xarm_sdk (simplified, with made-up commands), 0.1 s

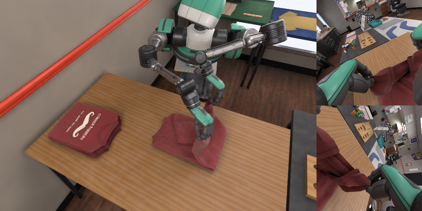R 680 65 1027, 40 -9 -91, 25 97 1, 0, tips 15 42 123, 21 58 126, 4 58 126, -12 52 122, -28 54 109. L 467 109 1030, 25 -4 -97, -21 -98 -1, 0, tips 19 -44 123, 21 -58 126, 4 -56 126, -12 -50 122, -28 -52 109. Base. Camera 1181 12 1746, -65 -16 -74, -21 98 -3
right.set_servo_cartesian([680.0, 64.6, 1027.2, 179.2, 24.1, 165.3])
right.set_gripper_position(4)
right.move_thumb(15.1, 42.5, 122.5)
right.move_index(21.5, 57.5, 125.7)
right.move_middle(3.9, 58.4, 125.7)
right.move_ring(-12.1, 51.9, 121.8)
right.move_little(-28.0, 53.7, 109.2)
left.set_servo_cartesian([467.3, 108.9, 1029.7, -179.4, -14.9, -12.4])
left.set_gripper_position(0)
left.move_thumb(18.7, -43.7, 122.6)
left.move_index(21.2, -58.2, 126.3)
left.move_middle(3.9, -55.5, 125.5)
left.move_ring(-12.1, -50.2, 121.7)
left.move_little(-27.7, -52.2, 109.2)
base.move(0.0, 0.0, 0.0)

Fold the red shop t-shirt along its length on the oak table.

right.set_servo_cartesian([676.0, 50.2, 1009.7, 179.3, 23.9, 165.3])
right.set_gripper_position(0)
right.move_thumb(17.1, 54.0, 118.2)
right.move_index(20.7, 48.1, 122.5)
right.move_middle(4.2, 53.1, 123.4)
right.move_ring(-12.2, 51.9, 121.8)
right.move_little(-28.0, 53.7, 109.3)
left.set_servo_cartesian([463.6, 95.3, 1013.3, -179.9, -14.8, -12.7])
left.set_gripper_position(1)
left.move_thumb(17.3, -55.0, 117.9)
left.move_index(20.4, -46.0, 122.1)
left.move_middle(4.3, -51.4, 123.6)
left.move_little(-27.6, -52.2, 109.2)
base.move(0.0, -0.1, 0.0)
